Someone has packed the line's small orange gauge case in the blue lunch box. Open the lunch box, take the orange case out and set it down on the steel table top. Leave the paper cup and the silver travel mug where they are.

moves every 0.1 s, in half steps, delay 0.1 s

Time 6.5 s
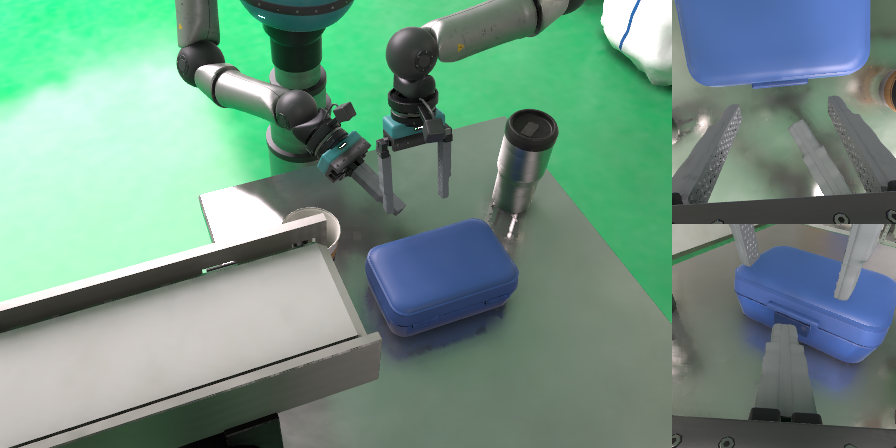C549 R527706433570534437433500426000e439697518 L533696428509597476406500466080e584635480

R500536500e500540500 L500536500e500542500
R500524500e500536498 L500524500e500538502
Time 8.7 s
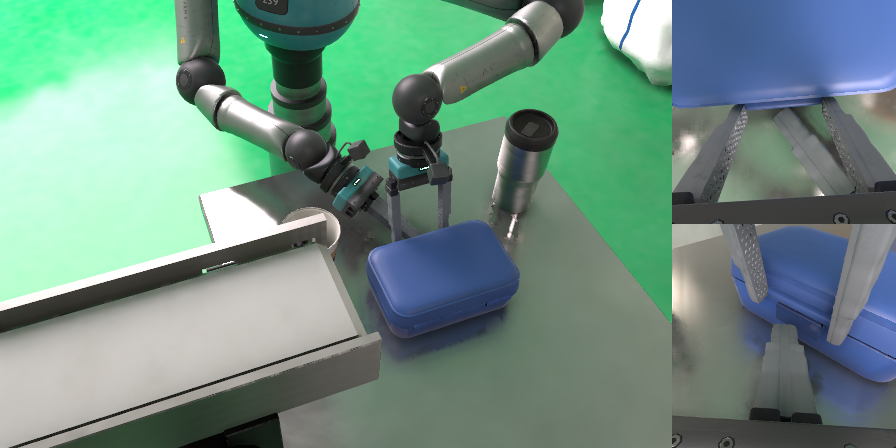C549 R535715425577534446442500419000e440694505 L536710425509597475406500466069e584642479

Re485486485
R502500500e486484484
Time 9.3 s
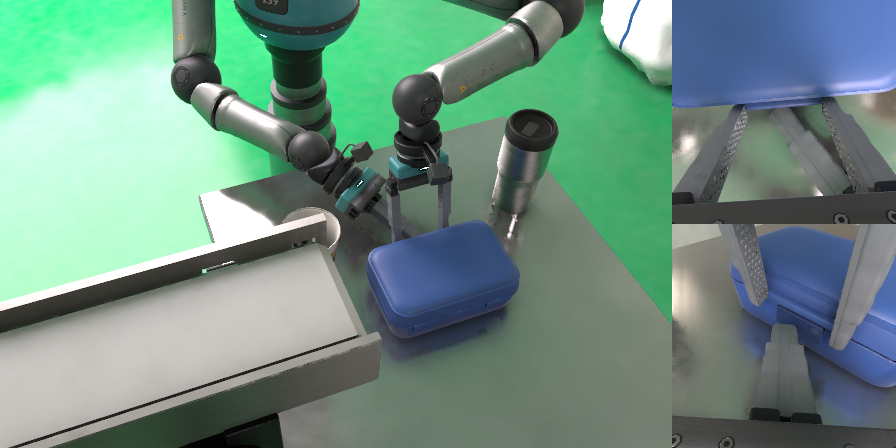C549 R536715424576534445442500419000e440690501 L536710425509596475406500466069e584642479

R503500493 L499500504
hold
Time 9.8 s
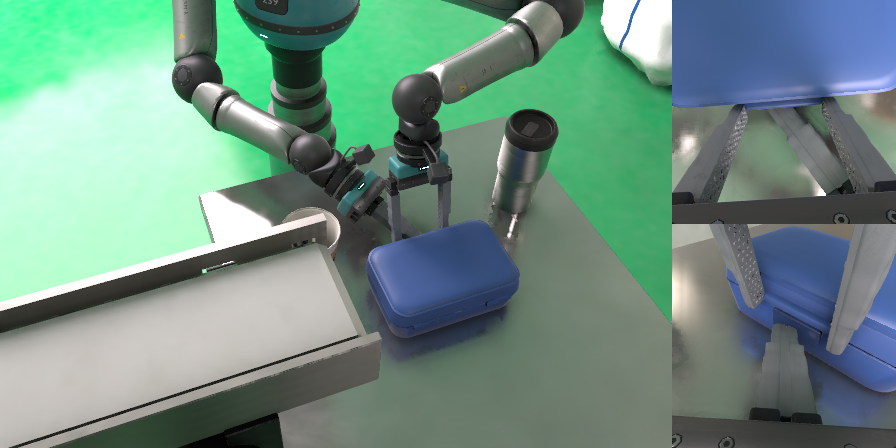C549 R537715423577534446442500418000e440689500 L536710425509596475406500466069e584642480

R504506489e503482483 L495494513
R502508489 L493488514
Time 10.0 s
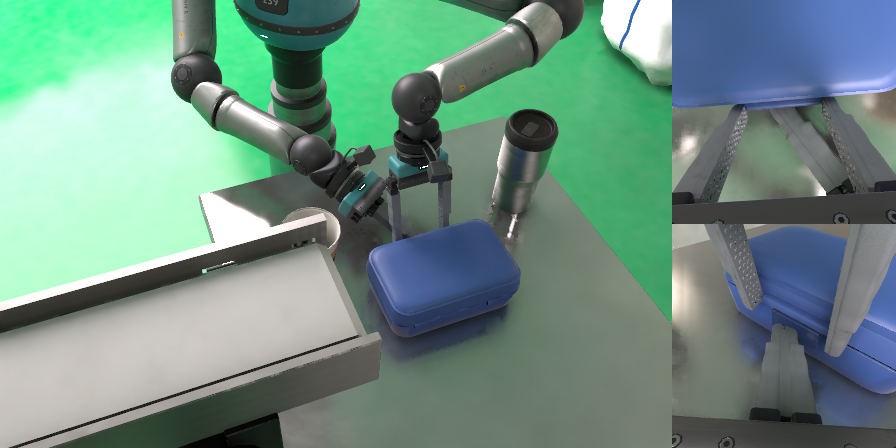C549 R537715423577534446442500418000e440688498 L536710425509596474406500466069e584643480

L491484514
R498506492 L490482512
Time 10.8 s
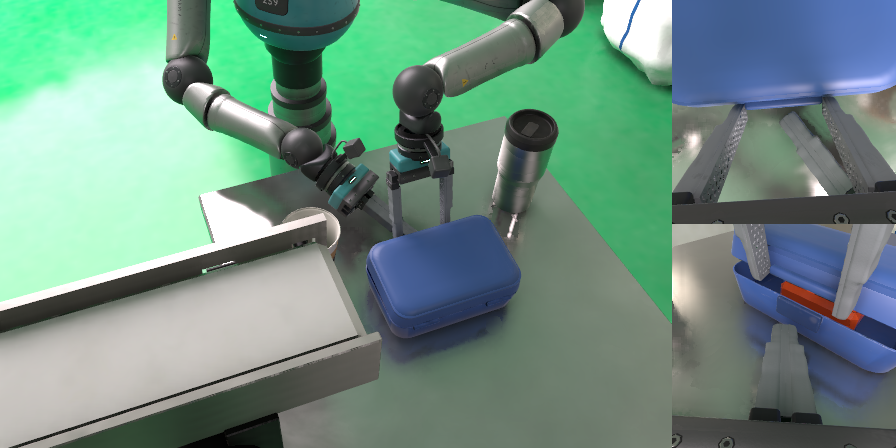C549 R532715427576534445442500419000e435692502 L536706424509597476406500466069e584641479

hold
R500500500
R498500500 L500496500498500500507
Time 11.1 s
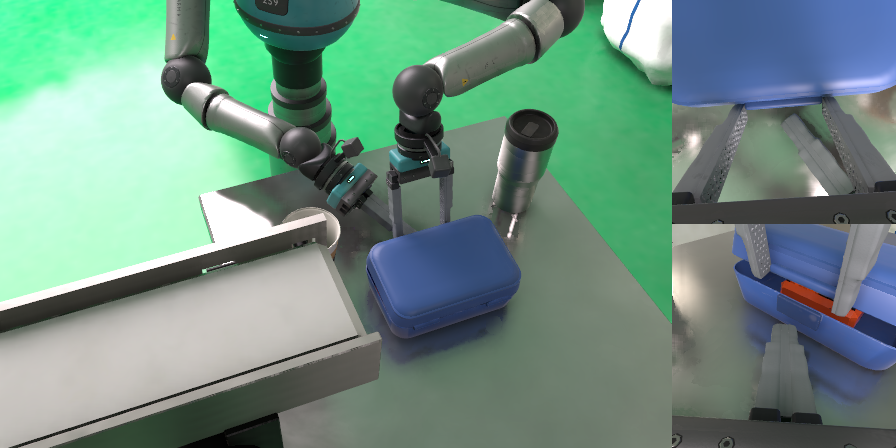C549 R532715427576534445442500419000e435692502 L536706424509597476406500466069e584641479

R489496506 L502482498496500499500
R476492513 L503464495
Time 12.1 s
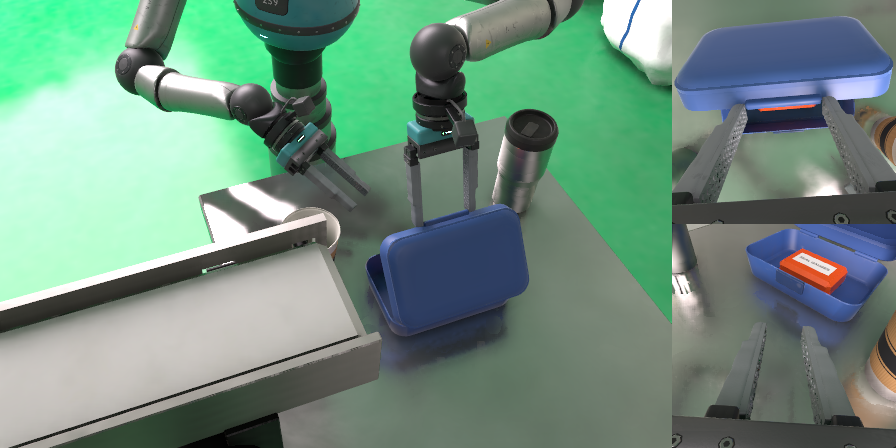C549 R508704443573547450444500417041e407688509 L542680408511595470406500466070e580629475

R436462546512494518535 L524472428494500499500
R436460546512494518500 L525480425494500499500
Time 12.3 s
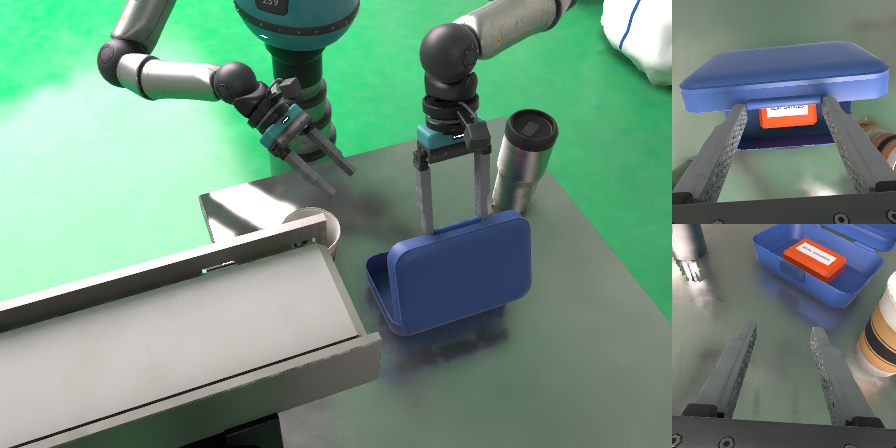C549 R501700448571553454446500416059e401682509 L544677401512594468406500466070e577625473

R442464545512494518500 L524490431
R449468539510496516500 L520498441496500499500
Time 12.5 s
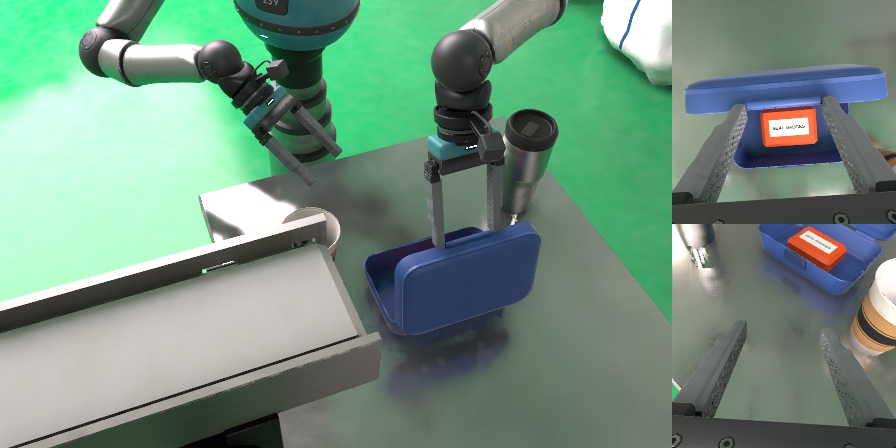C549 R494695453568560458447499415077e395677509 L547676393512594467406500466070e573622470

R463476528506496511500 L515502456496500499500
R475486518506496507500 L510504471496500499510
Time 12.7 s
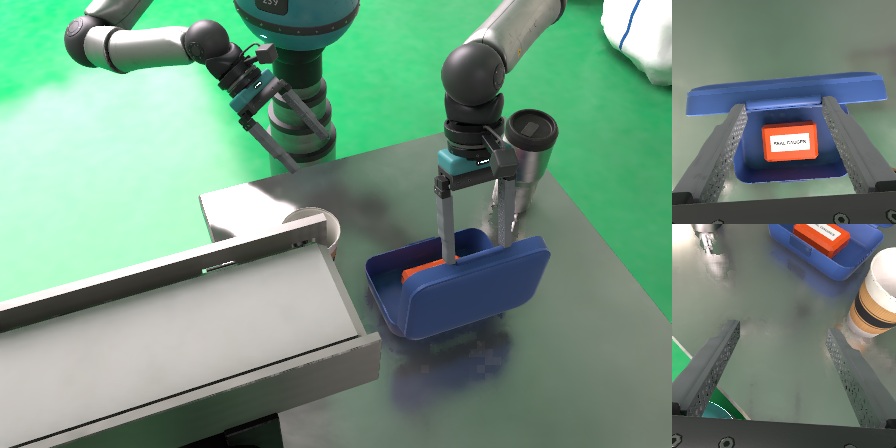C549 R489692457565565460448499414080e392673510 L549676387513593466406500466070e570620467

R488492509 L505504487
hold
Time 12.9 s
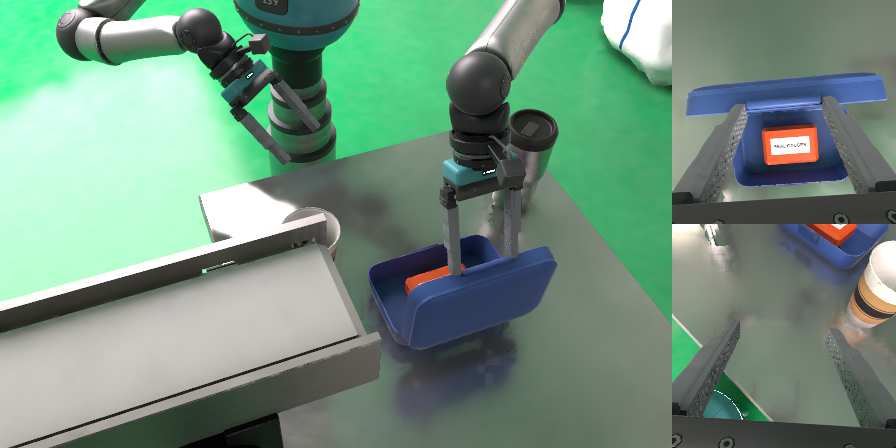C549 R486691459564567462449500414080e391672510 L550676384513593465406500466077e570620467

hold
L498500502500498500500
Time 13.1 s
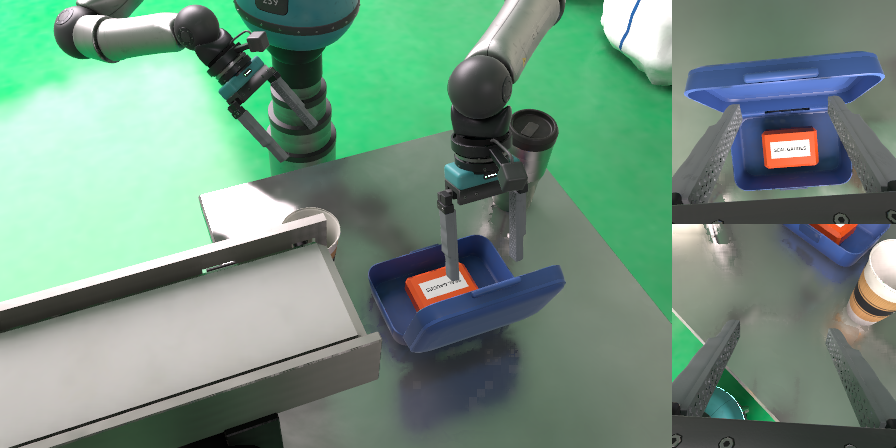C549 R486690459564567462450500414080e391672510 L550676384513593465406500466080e570620467

L496502511501492506500
L492506522504482511500
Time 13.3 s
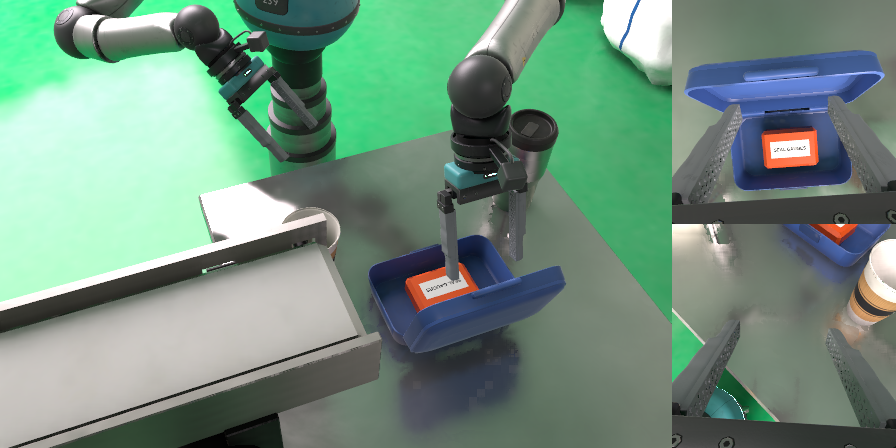C549 R486690459564567462450500414080e391672510 L550676384513593465406500465080e570620467

L489508537508468519500
L485512544511458524500
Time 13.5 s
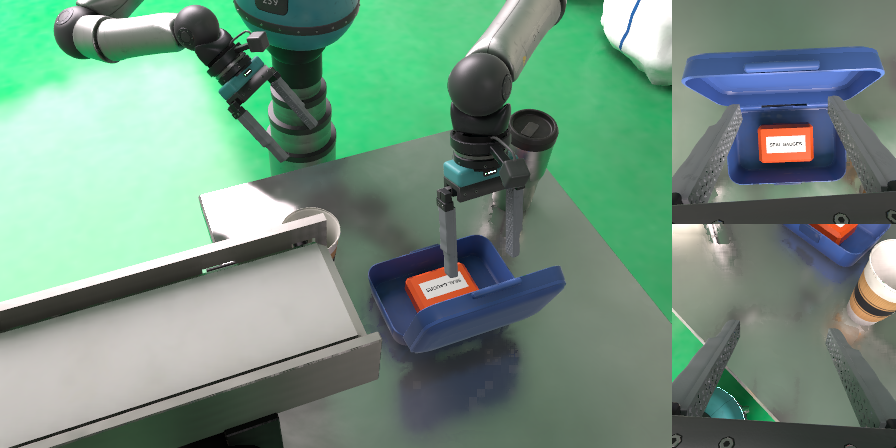C549 R486690459564567462450500414080e391672510 L549677387511594468410496457080e571621468

L483518546514452528500
L485524544514450528500e516522509
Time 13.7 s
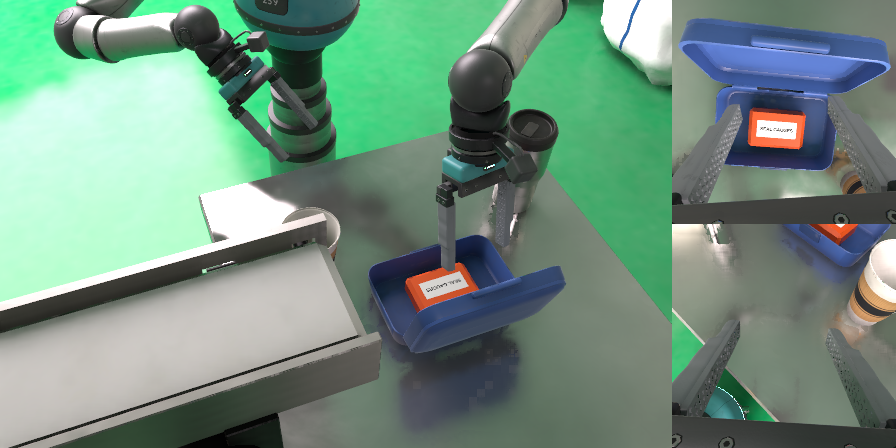C549 R486690459564567462450500414080e391672510 L547678392506596474419489442080e573622469

L487528537514448528500e516526509
L490534531514448530500
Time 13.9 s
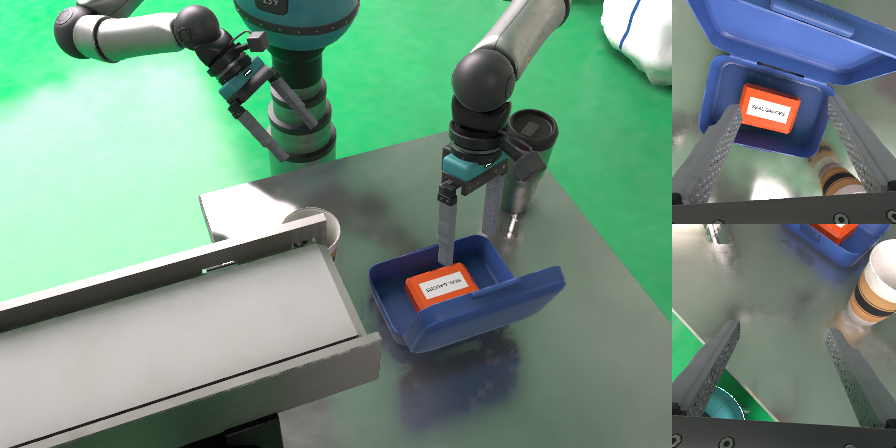C549 R486690459564567462450500414080e391672510 L546681397501598479433485427080e575625470

L492540522514450530500
L495544517514450530500
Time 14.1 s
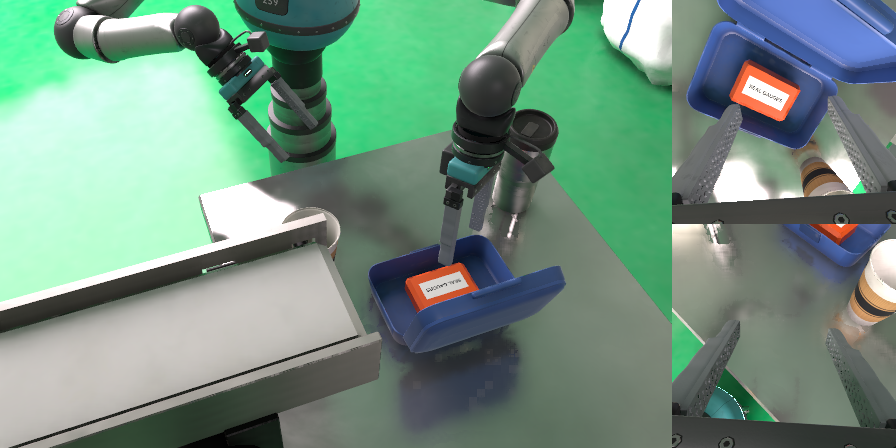C549 R486690459564567462450500414080e391672510 L545685400493598484451483415080e576628471

L497546513514448528500
L495546513512448528500
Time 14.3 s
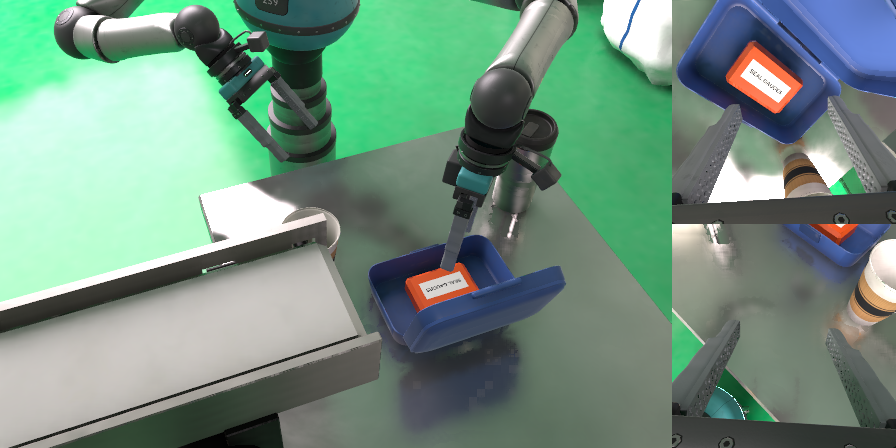C549 R486690459564567462450500414080e391672510 L544690402485598487470483406080e578631472

L494544511512450530500
L496546511512450530500
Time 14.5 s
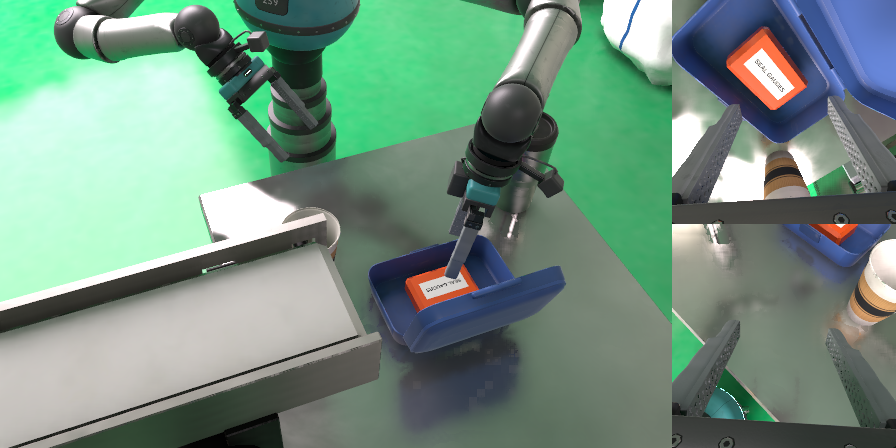C549 R486690459564567462450500414080e391672510 L543695403477597488491486401080e580634474

L498544509514452528500
L496540509512456526500
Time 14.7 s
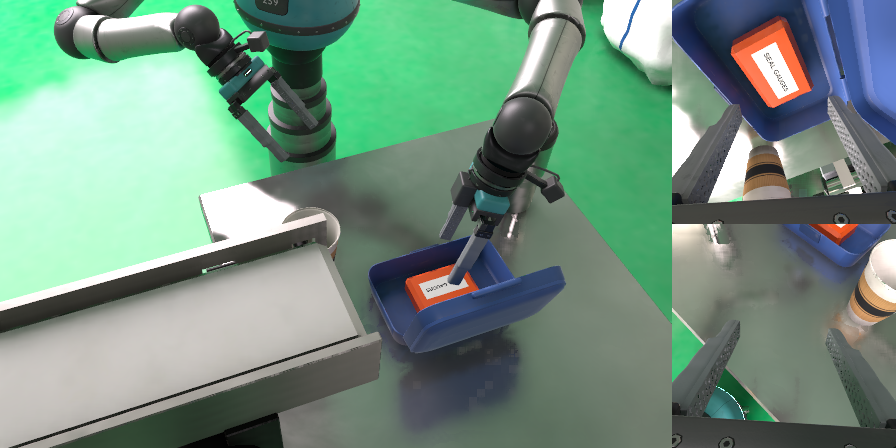C549 R486690459564567462450500414080e391672510 L543700404469594488511491401080e581637476

L497530507508466519500
L499520504506478511500
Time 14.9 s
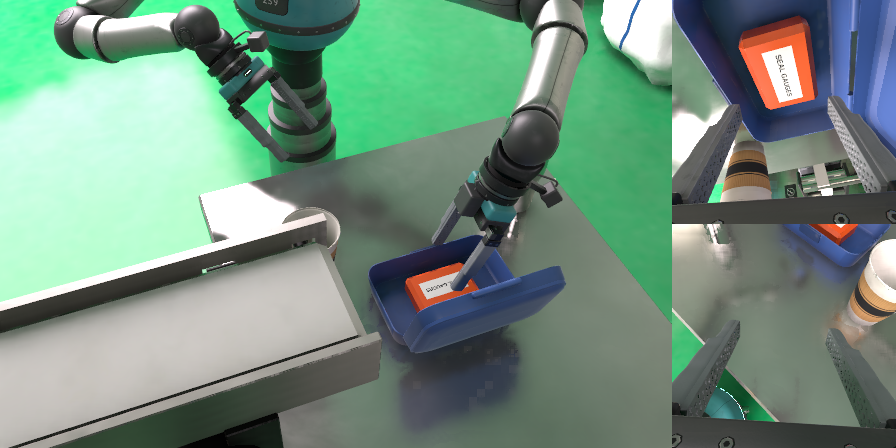C549 R486690459564567462450500414080e391672510 L543704405463592487527497404080e583640478

L498508502503490505500
hold
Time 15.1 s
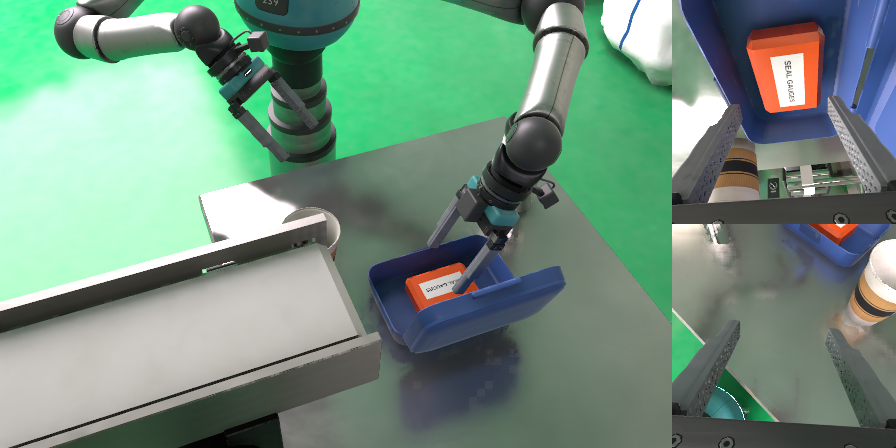C549 R486690459564567462450500414080e391672510 L543706406461591486533500406080e583641478

hold
L500500500500500500500
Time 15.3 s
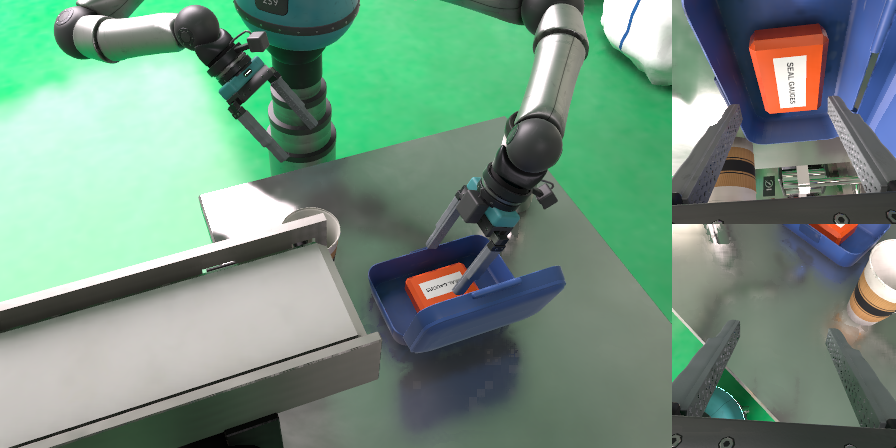C549 R487690459564567462450500414080e391672510 L543706406460591486534500406080e583641479

L498502498
L494514491
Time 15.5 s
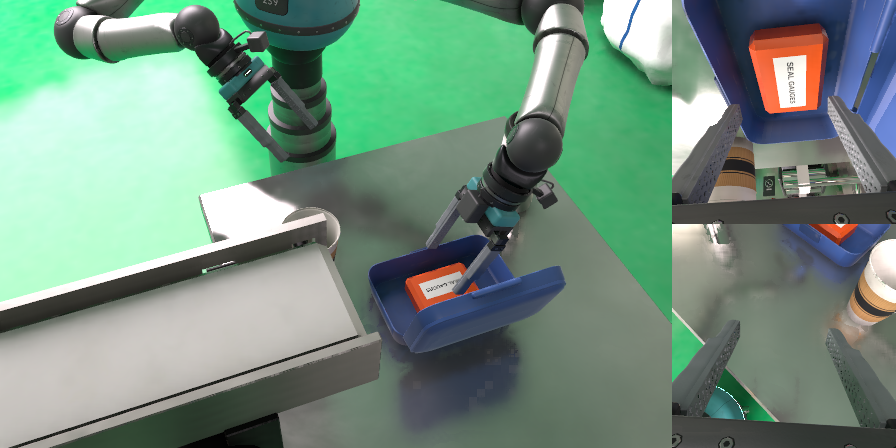C549 R486690459564567462450500414080e391672510 L542706406460591486534500406080e583641478

L491528486
L491538486
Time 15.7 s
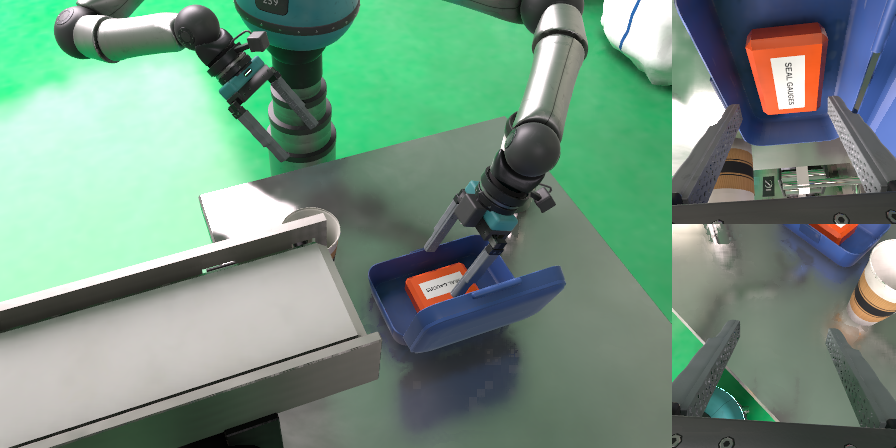C549 R486690459564567462450500414080e391672510 L541709404460591486534500406080e582639476

L494542489
L497540495
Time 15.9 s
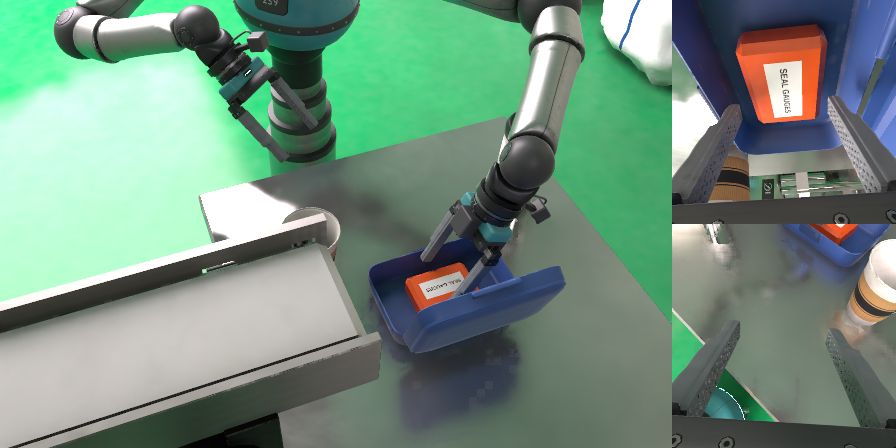C549 R486690459564567462450500414080e391672510 L541713403461591486534500406080e580637473

L500532498e489492486
L500520500e492492489
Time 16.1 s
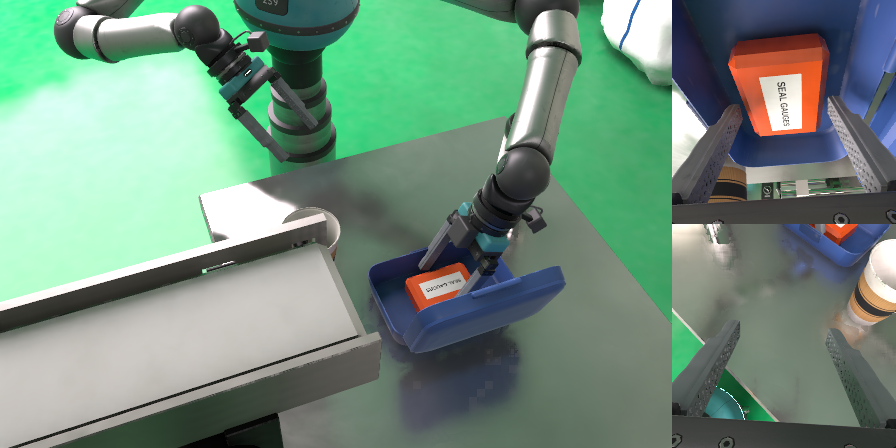C549 R486690459564567462450500414080e391671510 L541717403461591486534500406080e578637472

L500508498e495492495
Le498496498
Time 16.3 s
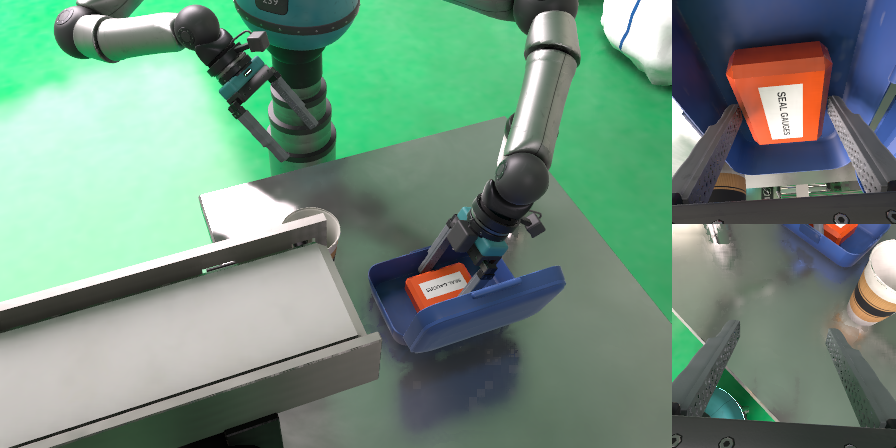C549 R486690459564567462450500414080e391672510 L541718403461591486534500406080e578636471

hold
hold
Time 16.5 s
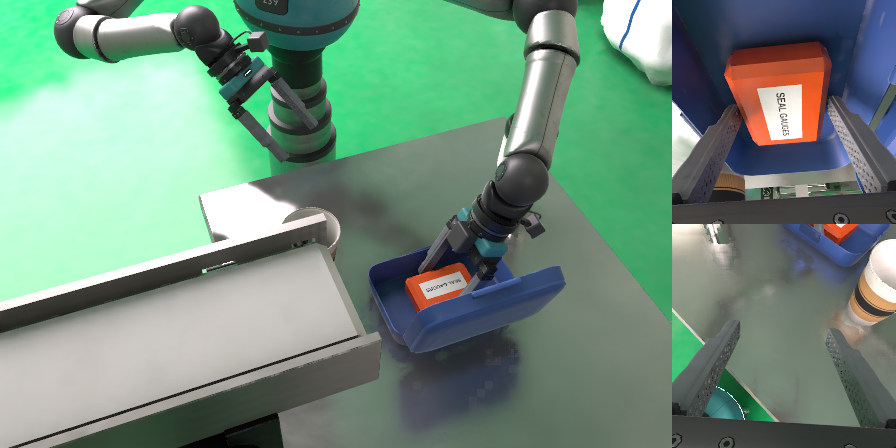C549 R486691459564567462450500414080e391672510 L541718403461591486534500406080e578636471

L500500500500500500496
hold
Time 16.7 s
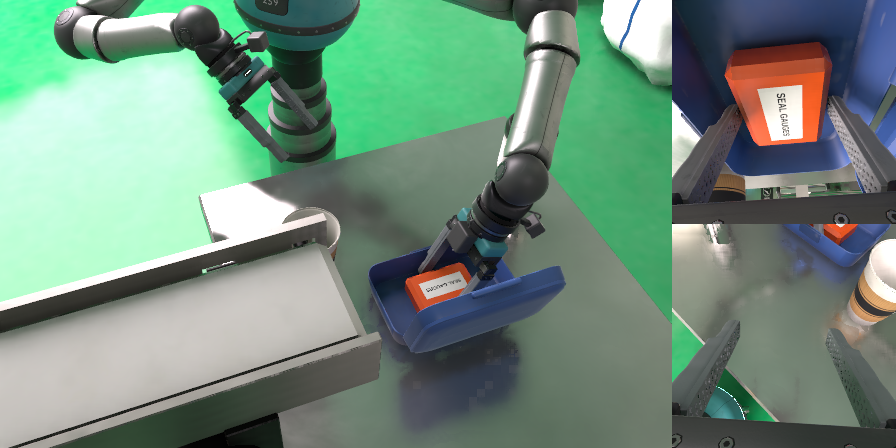C549 R486690459564567462450500414080e391672510 L541718403461591486534500406076e578636471

L500500500500500500496
hold
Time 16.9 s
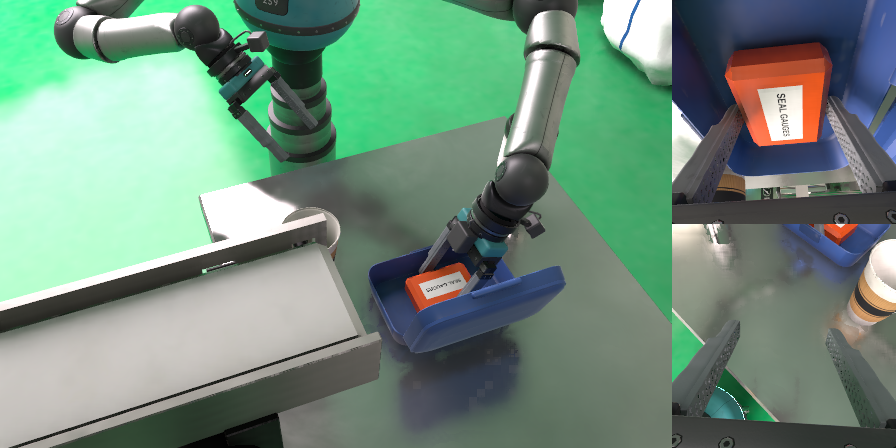C549 R486690459564567462450500414080e391672510 L541718403461591486534500406072e578636471

L500500500500500500496
hold
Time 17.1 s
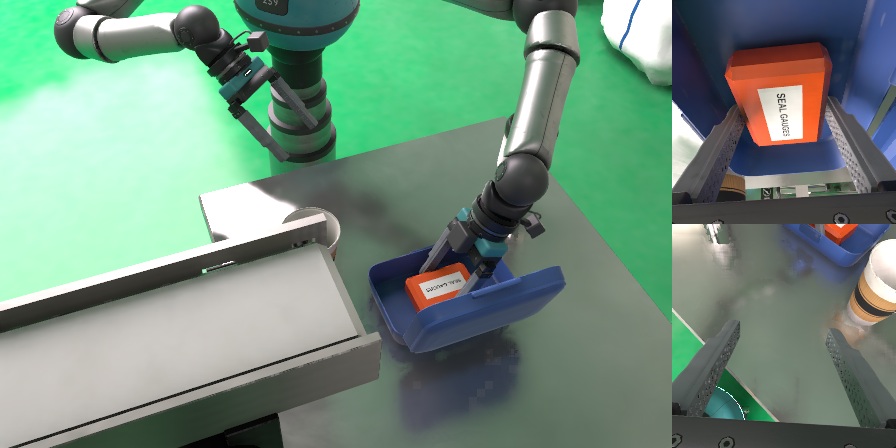C549 R486690459564567462450500414080e391672510 L541718403461591486534500406070e578636471

L500500500500500500496
hold
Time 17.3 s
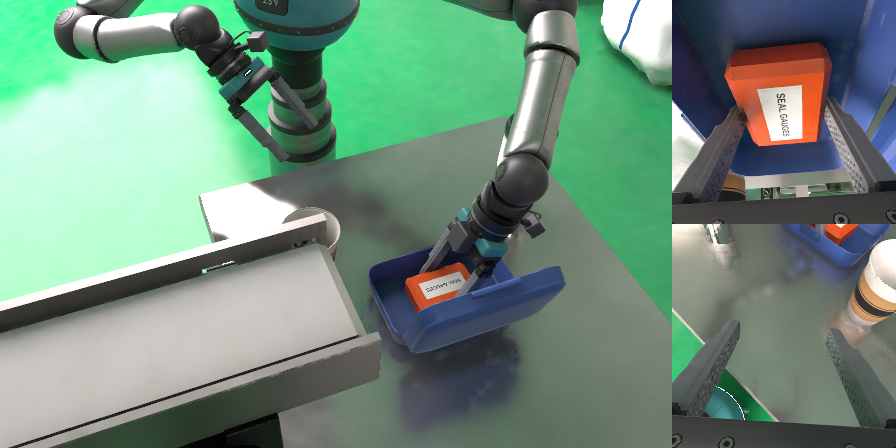C549 R486690459564567462450500414080e391672510 L541718403461591486534500406070e578636471

L500498500500500500496
L500484500
L500468502
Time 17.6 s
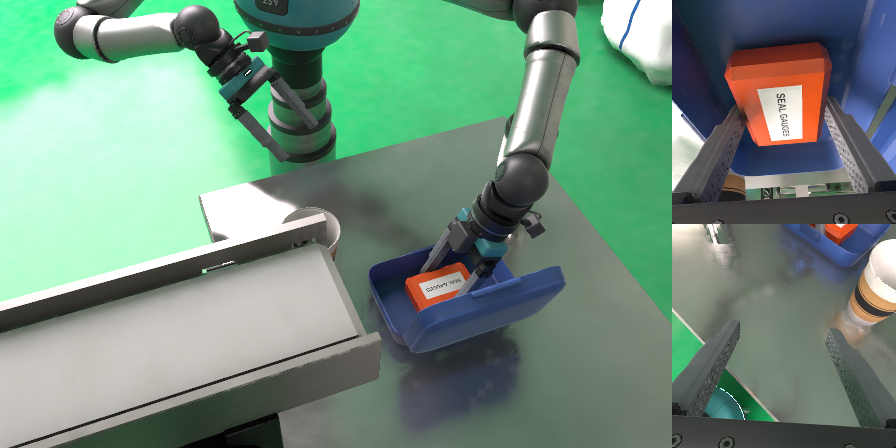C549 R486690459564567462450500414080e391672510 L541718403461591486534500406069e578635472

R500500500 L499450506
L498438511
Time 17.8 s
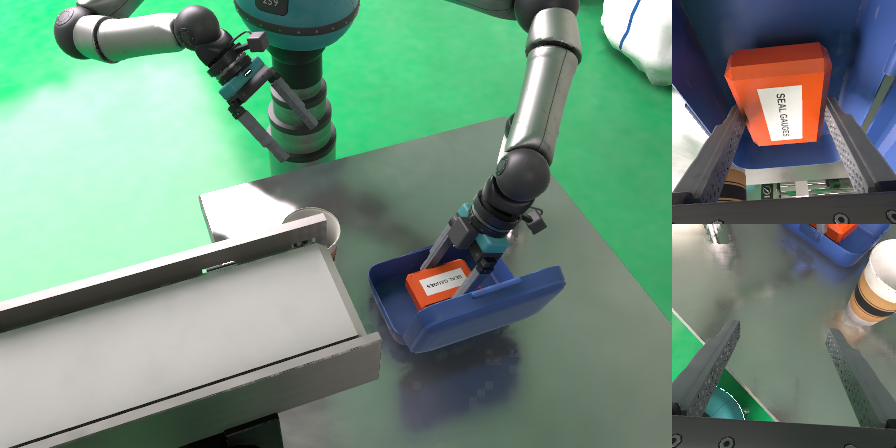C549 R486690459564567462450500414080e391672510 L541714403461591486534500406069e580636474

L497448513
L495466513
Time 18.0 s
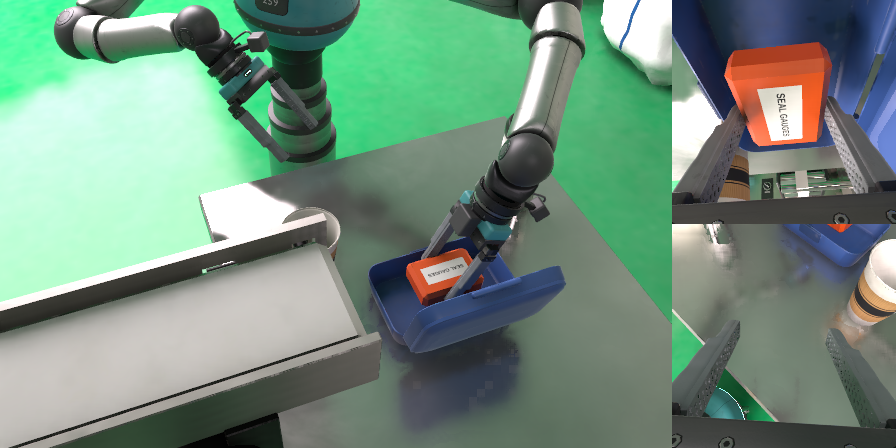C549 R486690459564567462450500414080e391672510 L540707404460591485534500406069e582637477

L498482509
hold
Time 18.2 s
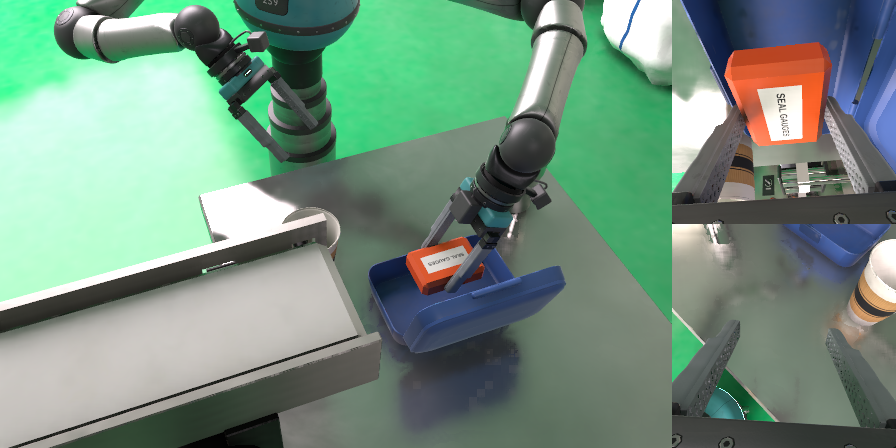C549 R487690459564567462450500414080e391672510 L540704405460591486534500406069e583639478

hold
hold
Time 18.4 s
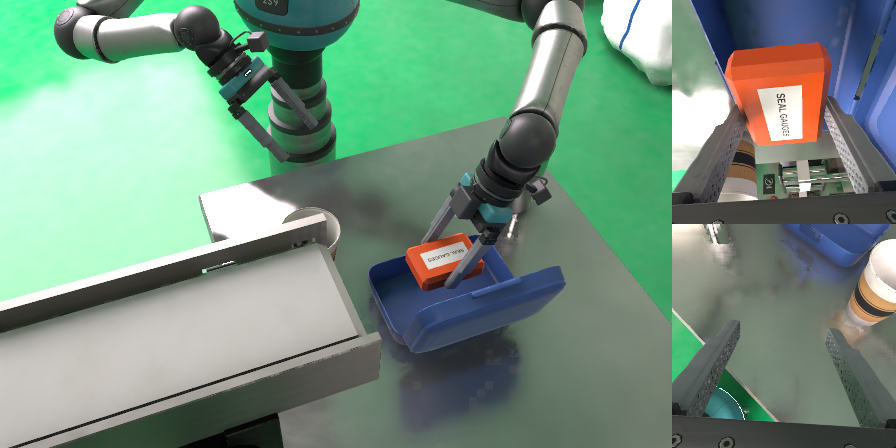C549 R487690459564567462450500414080e391672510 L540704406460591486534500406069e583639478

L489500515
L474500532
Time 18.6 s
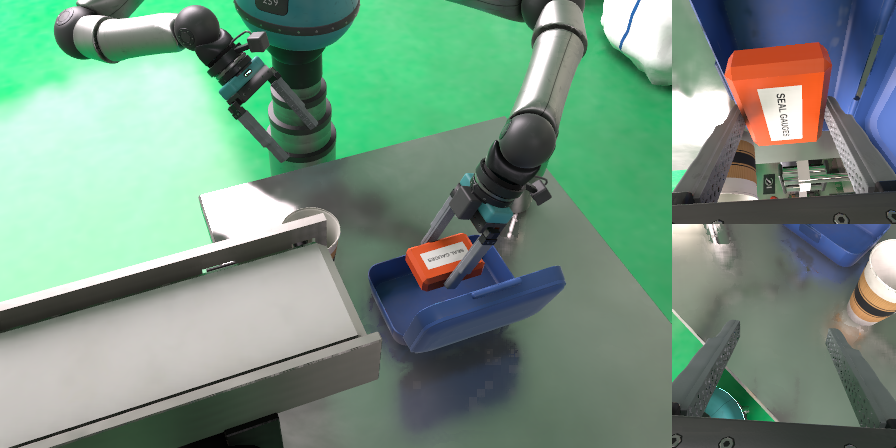C549 R486690459564567462450500414080e391672510 L539704407460591486534500406069e583640479

L458498552
L447496566e514562536
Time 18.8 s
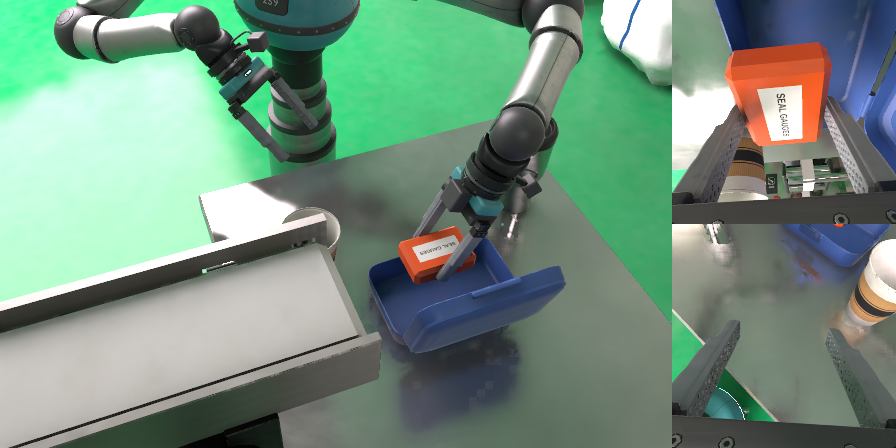C549 R487690459564567462450500414080e391672510 L534703412460591486534500406069e585647482

L440496576e509554535
L438498583e507542531
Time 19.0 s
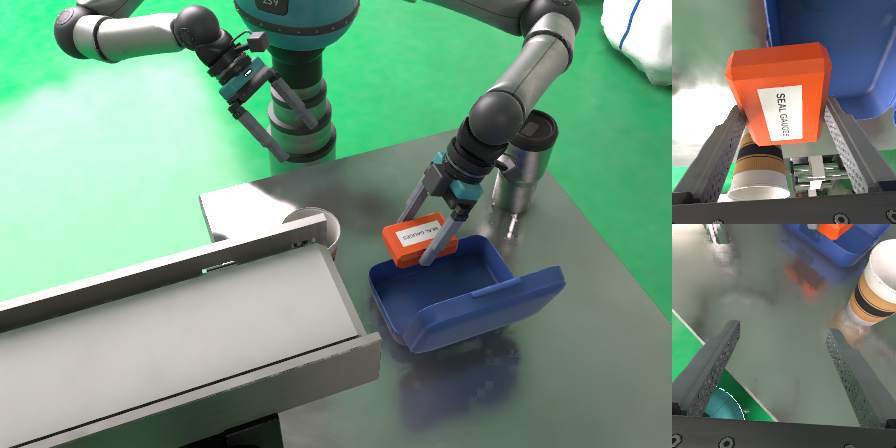C549 R487690459564567462450500414080e391671510 L528703420461591485534499406069e586653486

L434500583
L437508579
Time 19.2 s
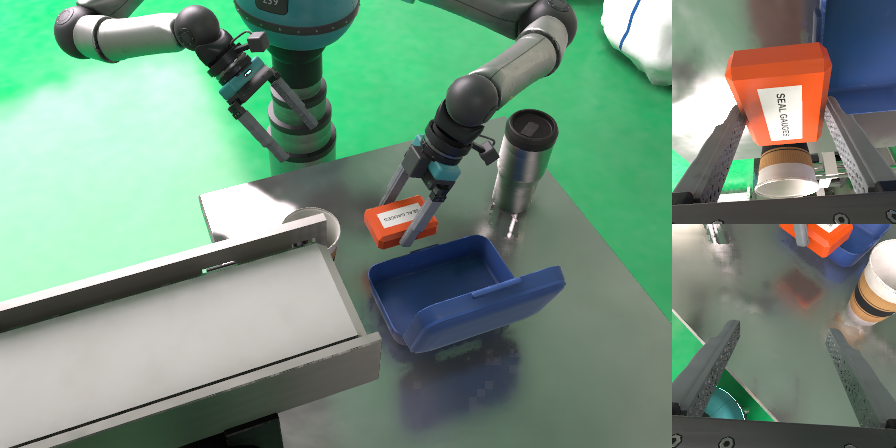C549 R487691459564567462450500414080e391672510 L521703429461591485534499406069e587657489

L453534559
L471562537
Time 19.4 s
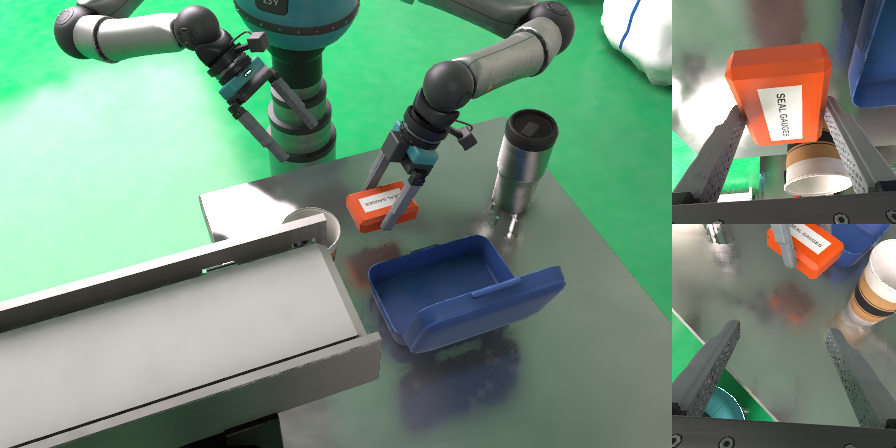C549 R486690459564567462450500414080e391672510 L515706436461591485534499406069e587659491

L487566517
L497556505
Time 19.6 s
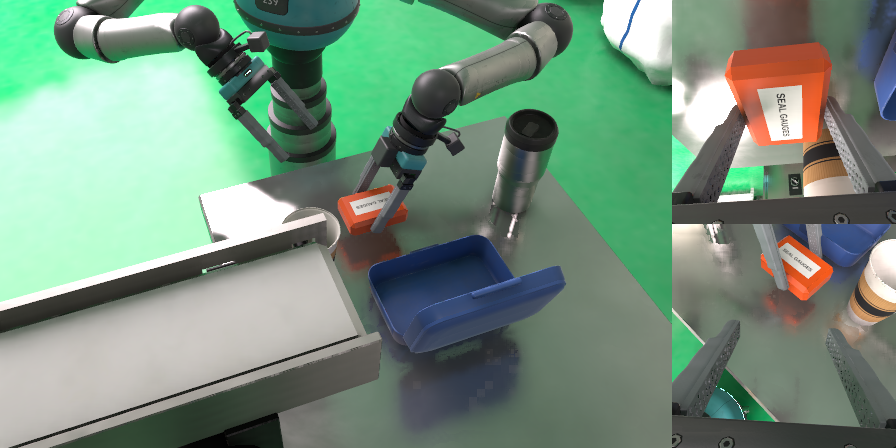C549 R487690459564567462450500414080e391672510 L514713438460591486534500406069e587660492

L500540500
L502526498
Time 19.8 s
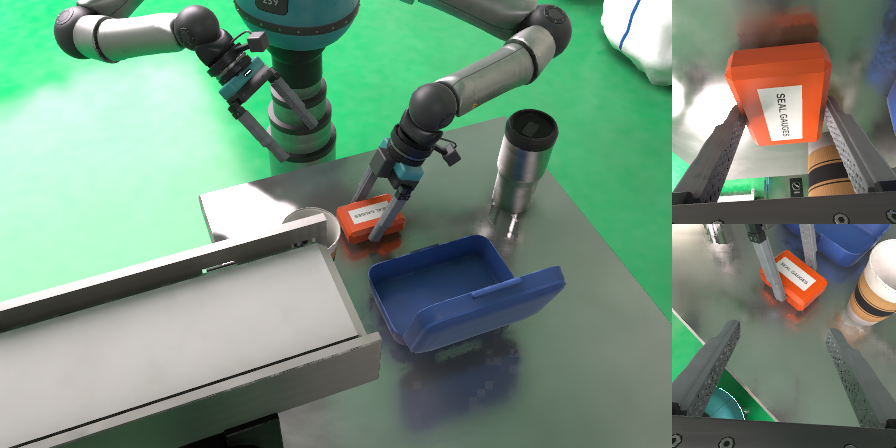C549 R487690459564567462450500414080e391672510 L514718438460591486534500406069e587661492

L500512500
L500508500500500498510
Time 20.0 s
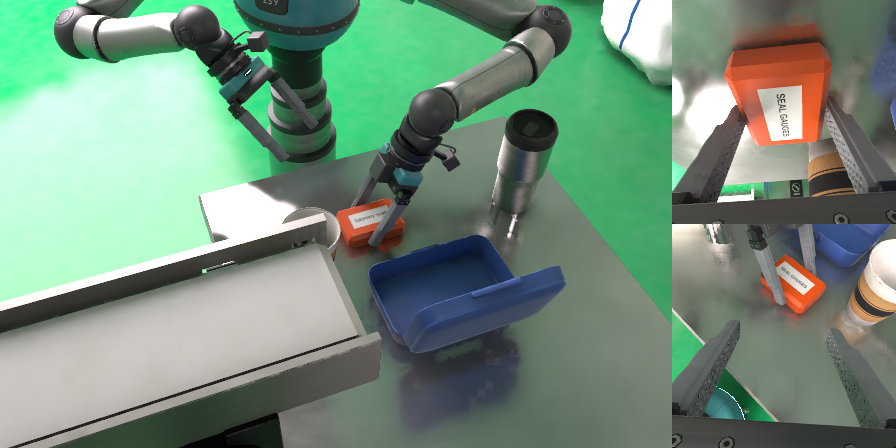C549 R486690459564567462450500414080e391672510 L514719438460590486534500406070e587661492

hold
hold
